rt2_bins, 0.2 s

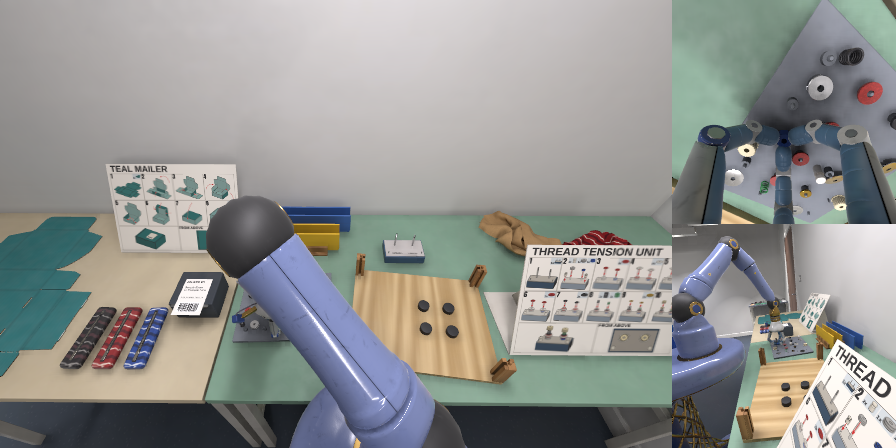R 453 153 22, -1 -1 -100, 98 -19 -1, 13, tips 0 -15 132, 13 7 132, -12 6 132. Base. Camera 18 126 786, 69 -22 -69, -31 -95 0

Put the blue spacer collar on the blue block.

0 130 120 144 128 128 127 255 128 128 128 128 128 128 128 128 128 128 128 128
